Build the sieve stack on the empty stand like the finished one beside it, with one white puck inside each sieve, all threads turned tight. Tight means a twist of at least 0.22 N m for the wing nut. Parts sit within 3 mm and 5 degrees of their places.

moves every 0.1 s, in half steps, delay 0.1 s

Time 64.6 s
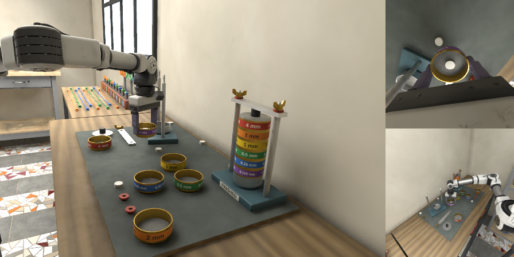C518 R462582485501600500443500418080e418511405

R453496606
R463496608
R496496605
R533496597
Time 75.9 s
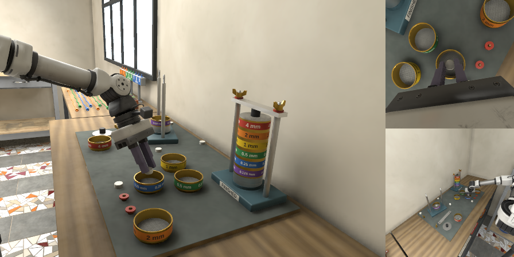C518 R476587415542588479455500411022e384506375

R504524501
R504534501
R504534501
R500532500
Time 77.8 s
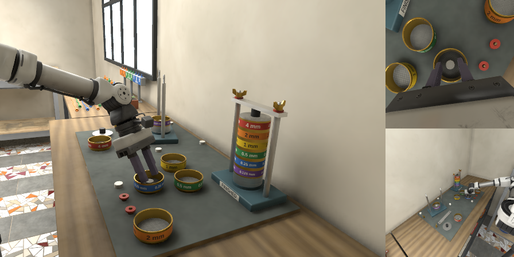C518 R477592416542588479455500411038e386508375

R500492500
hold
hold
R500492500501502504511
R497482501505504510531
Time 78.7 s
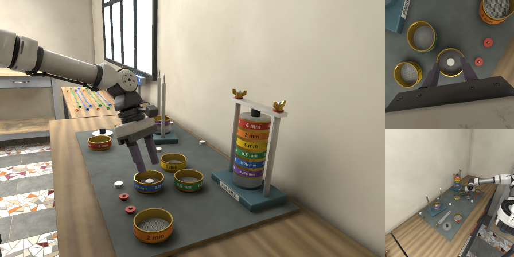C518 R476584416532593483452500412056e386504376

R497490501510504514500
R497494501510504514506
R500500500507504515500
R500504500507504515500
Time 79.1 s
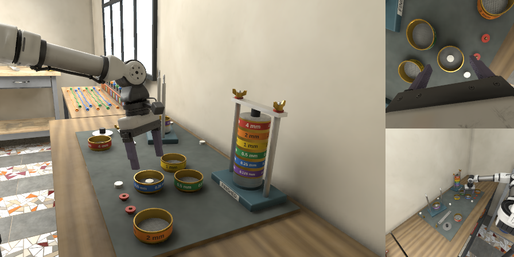C518 R475581416521597488449501414091e388504377

R500510500508506514500
R500514500508506514503
R502518501510504514500
R503520499510504514500
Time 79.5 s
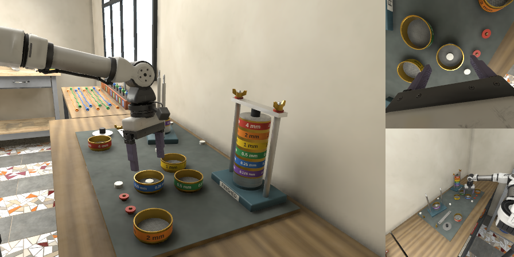C518 R475583416510599493446500416094e391507378

R503520499509504512500
R502520501507504511500
R500512500
hold
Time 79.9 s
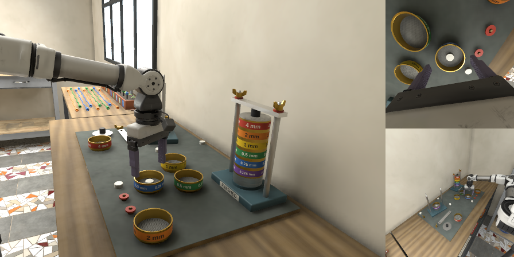C518 R476587416501600500444500417094e394512379

hold
hold
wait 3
R500510500
R500522500
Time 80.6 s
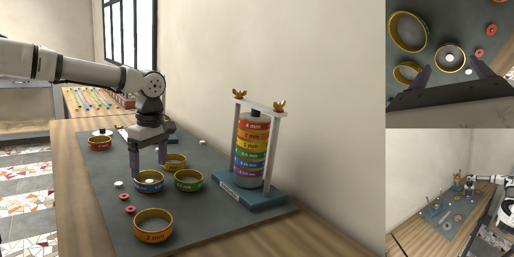C518 R476587416500600500443500418094e395512380

R500534500
R500538500
R500536500
R500528500
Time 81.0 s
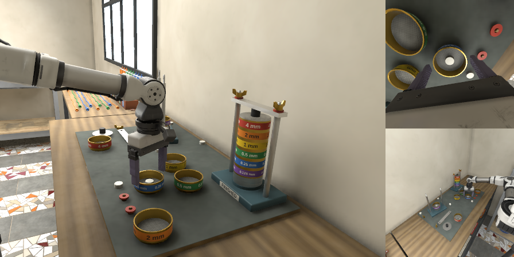C518 R476593416500600500443500418094e395515379

R500516500
hold
hold
R500500500500500500460
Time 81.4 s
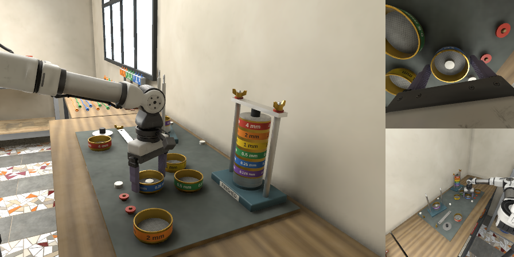C518 R476597416500600500443500418094e396517379

R500500500500500500460
R500500500500500500460
hold
R500500500500500500460
R500500500500500500490
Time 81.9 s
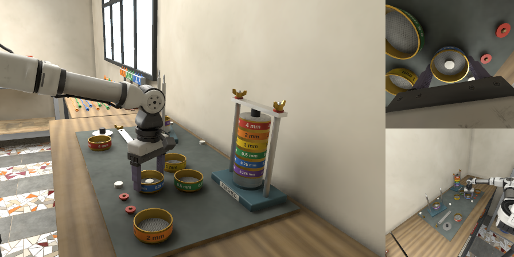C518 R476597416500600500443500418080e396517379

R500500500500500500490
R500500500500500500490
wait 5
R500484500
R498466506
R493444525
R485434548
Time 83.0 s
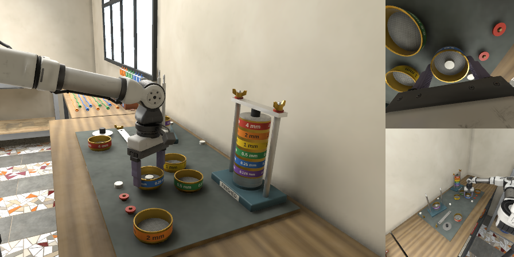C518 R475593417500600500443500418080e395515379

R477444575
R472464594
R471480604
R468488605
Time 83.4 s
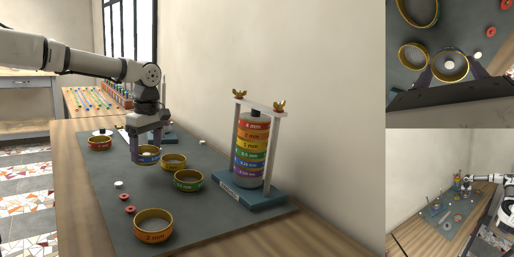C518 R471583433501600500443500418080e397508382

R468490605
R468488605
R468488605
R468488605
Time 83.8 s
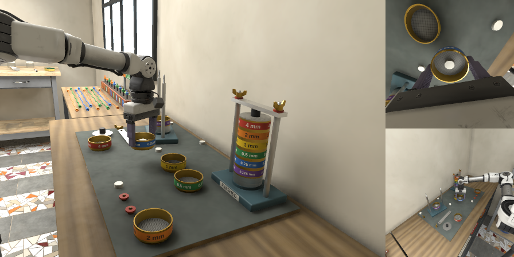C518 R465581452500600500443500418080e403505389

R468490605
R468488605
R468488605
R468488605
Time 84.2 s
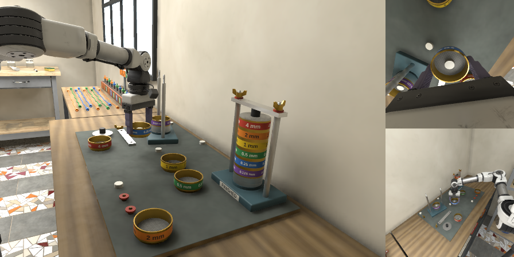C518 R458578476501600500443500418080e411503399

R468490605
R470488606
R480488608
R493488606
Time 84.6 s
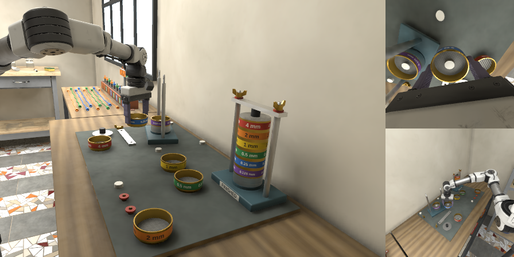C518 R453577496500600500443500418080e419502413

R524490598
R555492584
R579496563
R587498540
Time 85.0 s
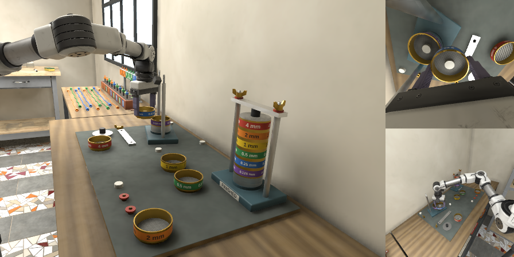C518 R459574517500600500443500418080e427503432

R575498521
R552500510
R526500503
hold
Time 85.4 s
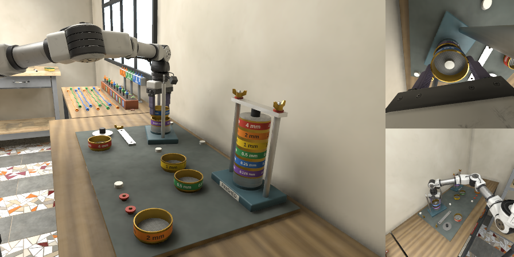C518 R472575522500600500443500418080e429507442

hold
hold
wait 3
R500506500
R500512500
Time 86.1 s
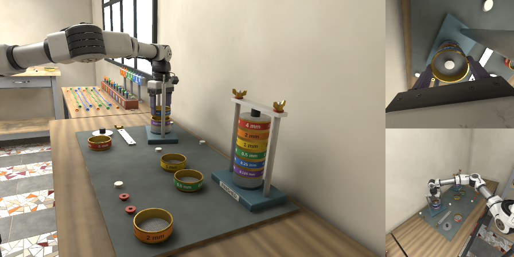C518 R473574522500600500443500418080e430508443

R500516500
R500516500
R500514500
R500512500
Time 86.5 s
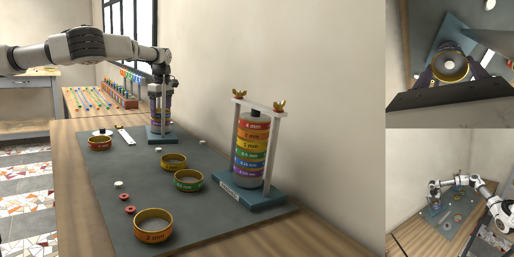C518 R473578522500600500443500418080e430509443

hold
hold
hold
R500500500500500500512
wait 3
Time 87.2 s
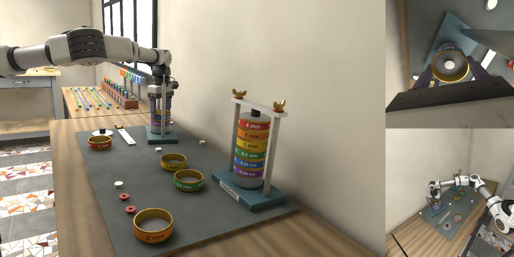C518 R473579522500600500443500418080e430510443

hold
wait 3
R500484500
R498466499
R494456498
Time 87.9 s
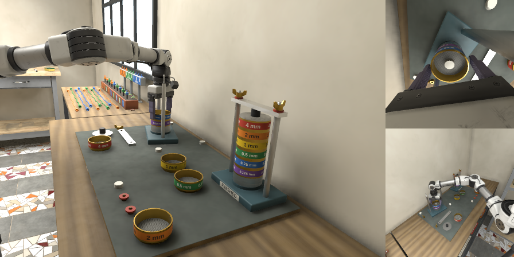C518 R473579522500600500443500418092e430509443

R485462495
R465478485500498500500
R447494470500494500488e487474455
R443506439497488497500
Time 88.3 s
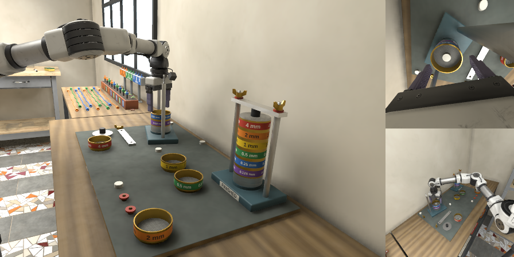C518 R471571521501600500443500418092e428505440

R454512411495482492476
R476516391495474490500
R495518385495470490486
R508518384493470489500e465524398
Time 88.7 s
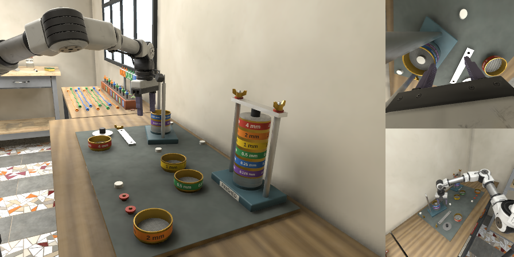C518 R460573504506600498454501411068e423500423

R516518387494470487490e463534403
R532520399495468485500
R552518417495464485496
R575520446497464484500
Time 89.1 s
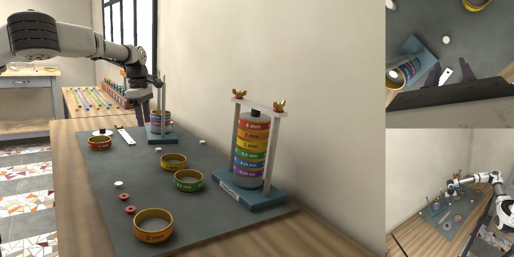C518 R463576482516599497475501403044e415505403

R596520475497464484500
R609520504499466485500
R615516523499468485500
R614516537502468484500
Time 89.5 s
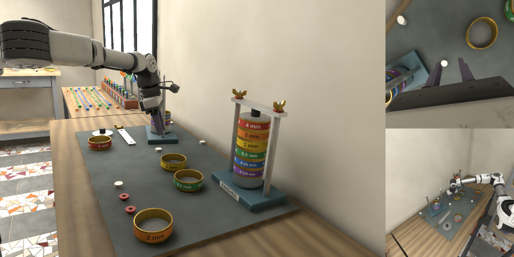C518 R481580475527596500501500400040e415510401

R609516550504468484500
R601516567504468484500
R589516583504466482500
R571516596506468483500
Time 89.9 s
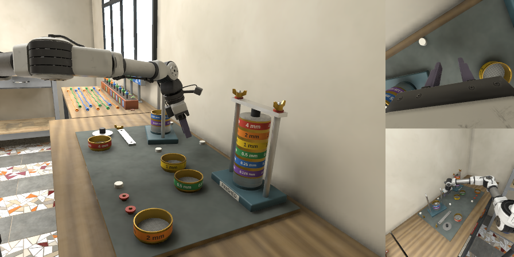C518 R503584483535593509523500403040e423517412

R556514599505470485500
R536510583504478489500
R521506559505486493500
R508500531503492497500
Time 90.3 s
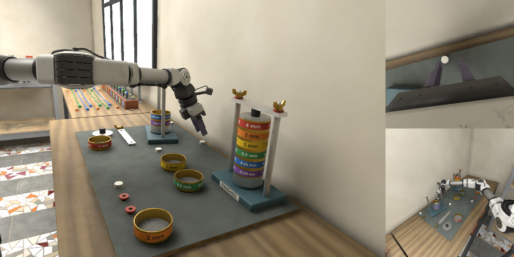C518 R516587501541589519543500410040e429524426

hold
hold
hold
hold
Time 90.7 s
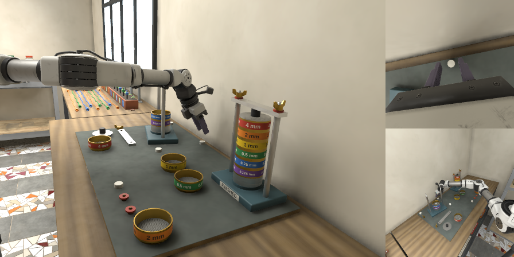C518 R517587505541588522546500411040e429525428

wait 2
R502514501
R501528503
R501542503
R501544503
R502542501
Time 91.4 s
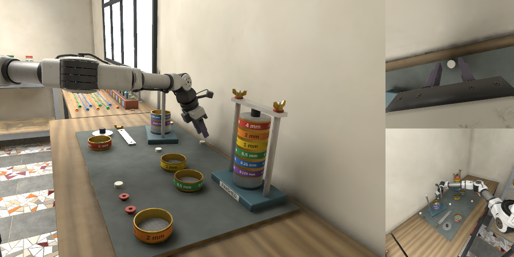C518 R517592505541588522546500411040e430528429

R500534500
R500518500
R500506500
hold
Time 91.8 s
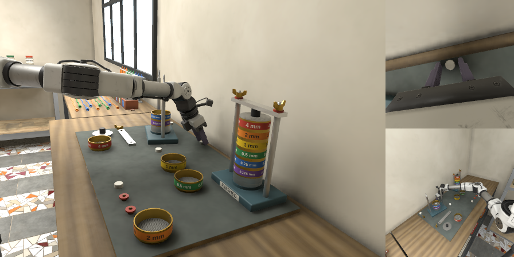C518 R517599505541588522546500411040e430531429

R500500500500500500460
hold
hold
hold
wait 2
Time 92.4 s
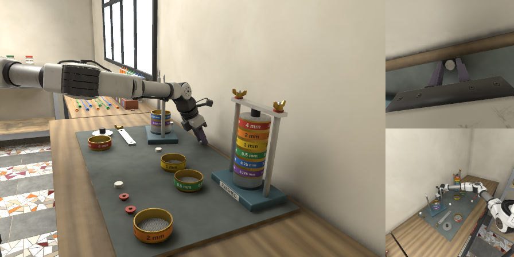C518 R517599505541588522546500411024e430531429

hold
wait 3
R499484497
R498464493500502500500
R495444466500506500500
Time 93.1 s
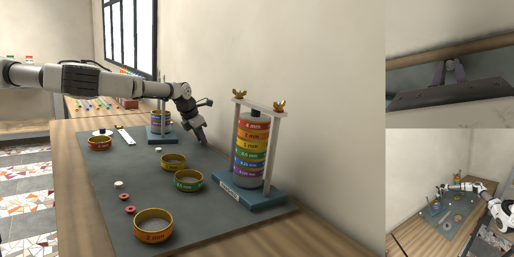C518 R517598505541588522546500411022e430531429

R491438437500512500500
R487456406500516500500
R485478390500520500500
R484496379499520502500
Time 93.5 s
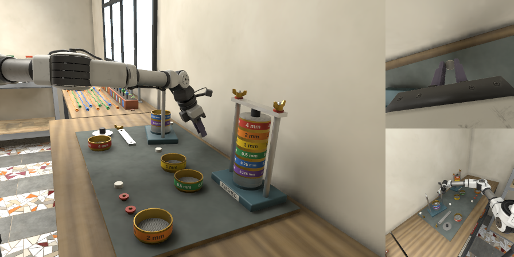C518 R515587494543588519539500408022e427523419

R484500381499520502500
R482502381500520500500
R482502381500522500500e454496428
R484502379500522500500
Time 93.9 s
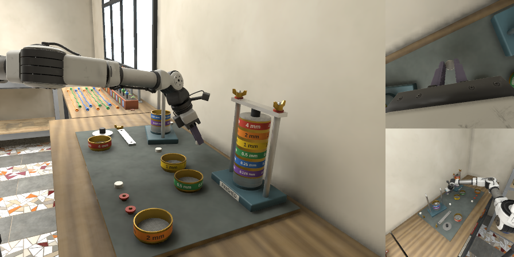C518 R511586470546588512526500403022e418520403

R484502381499522502500
R484500381499520502500
R483500383500520500500
R483500383500520500500
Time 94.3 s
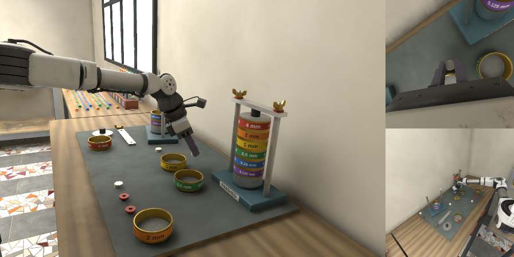C518 R508587448546588506512500401022e408519390

R485502390500520500500
R488500415500516500500
R493500444500510500500
R495500473
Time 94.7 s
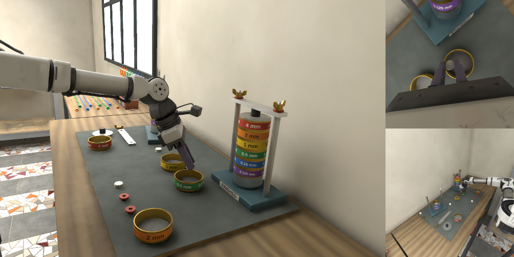C518 R504587423547588499497501400022e399519381

R499502491498502499500
R500500500
hold
hold
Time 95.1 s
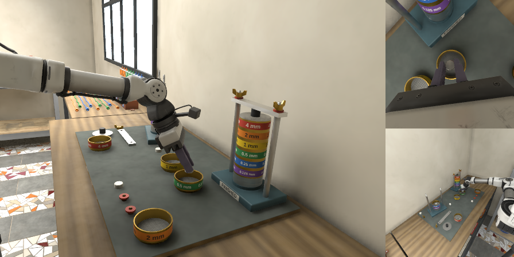C518 R504587420547588498495500400022e397518380

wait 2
R501514498
R501526498
R502536501
R502534501
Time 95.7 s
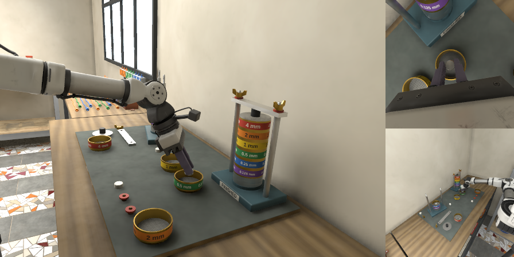C518 R504589420547588498495500400022e397519380

R500532500
R498526499
R499516502
R499506502500500500516
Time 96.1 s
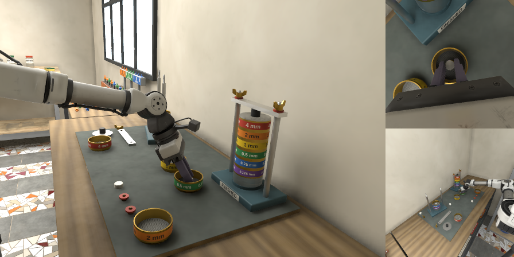C518 R504596420547588497495500400022e398523380

hold
hold
hold
hold
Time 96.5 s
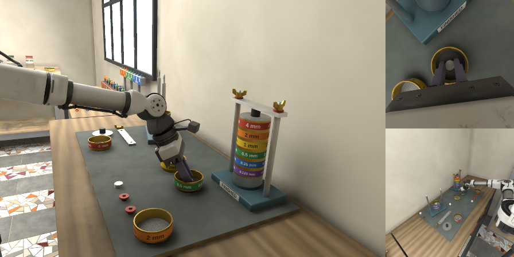C518 R504596420547588497495500400022e398523380

hold
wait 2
R500486500
R500472500
R500464500
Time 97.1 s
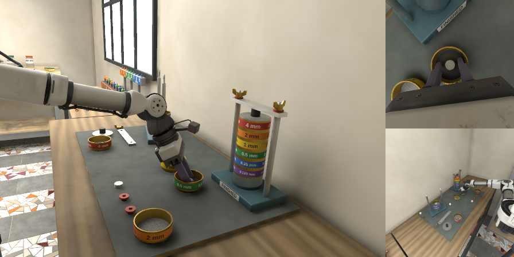C518 R504596420547588497495500400038e398523380

R500468500
R500480500
hold
hold
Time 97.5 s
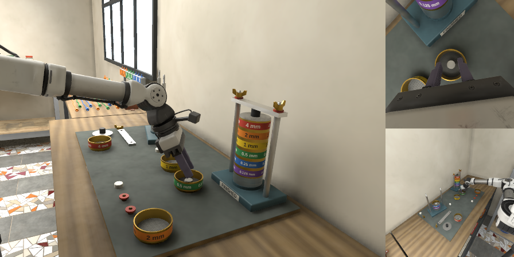C518 R504590420547588497495500400038e398519380

hold
R501494498501504504507
R499488497501510509526
R498476499503518516500
R494470498503524522539
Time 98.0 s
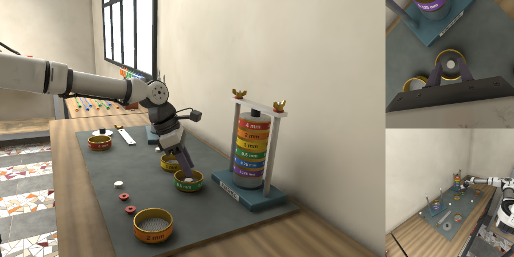C518 R504588420545589496492500400038e398518381

R494468500503524522500
R494472500504522518533
R496478501503518516500
R498486499503514514509
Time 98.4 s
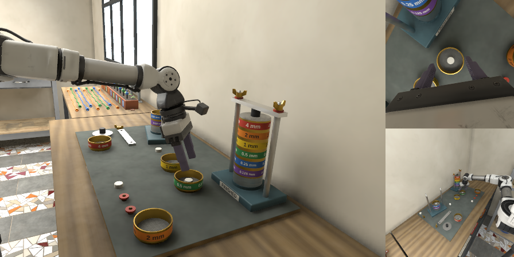C518 R503583420532594493478500403072e403514386

R500494500502512511500
R498498499503512510503
R499500502503512510500
R500502500505512510500
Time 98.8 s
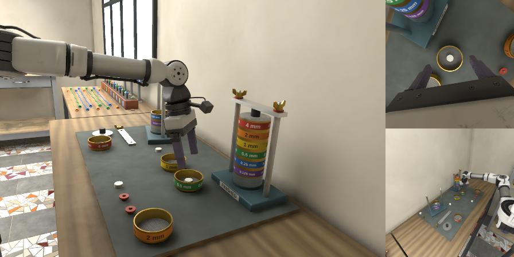C518 R502581419522597492468500405091e406513390

R500508500505514510500
R500510500505514510503
R502512501505512510500
R503514499505512510500
